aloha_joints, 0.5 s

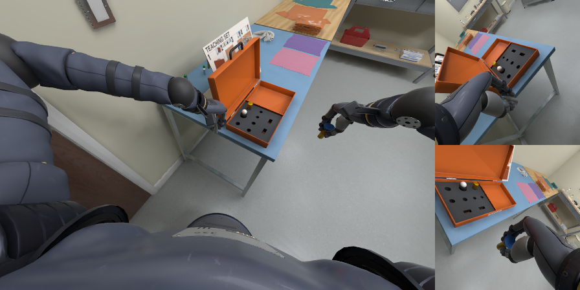R joints 99 79 -97 129 -115 65 -130, 470 -300 172, 0 0 -100, 100 8 0, 10, tips 15 32 125, 24 57 126, 6 56 125, -10 43 56, -22 42 51. L joints 105 42 -115 121 62 -45 51, 476 69 120, 1 1 -100, -74 68 1, 11, tips 15 -33 124, 25 -56 126, 6 -61 126, -10 -43 56, -22 -42 51. Torso joints 653. Base. Head 9 57. Camera 119 10 551, 53 8 -84, 15 -99 0
[1.830, 0.727, -2.003, 2.119, 1.086, -0.778, 0.885, 0.11, 0.015, -0.033, 0.124, 0.025, -0.056, 0.126, 0.006, -0.061, 0.126, -0.010, -0.043, 0.056, -0.022, -0.042, 0.051, 1.733, 1.385, -1.694, 2.247, -2.007, 1.137, -2.260, 0.10, 0.015, 0.032, 0.125, 0.024, 0.057, 0.126, 0.006, 0.056, 0.125, -0.010, 0.043, 0.056, -0.022, 0.042, 0.051, 0.653, 0.000, 0.000, 0.000, 0.150, 1.001]

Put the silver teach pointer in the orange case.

[1.768, 0.437, -1.957, 1.741, 1.243, -0.724, 0.773, 0.00, 0.016, -0.044, 0.121, 0.023, -0.049, 0.124, 0.006, -0.056, 0.123, -0.010, -0.044, 0.055, -0.021, -0.041, 0.051, 1.735, 1.386, -1.692, 2.247, -2.003, 1.139, -2.262, 0.00, 0.017, 0.042, 0.122, 0.022, 0.048, 0.123, 0.006, 0.054, 0.124, -0.010, 0.043, 0.056, -0.021, 0.041, 0.051, 0.652, 0.000, 0.000, 0.000, 0.151, 1.001]
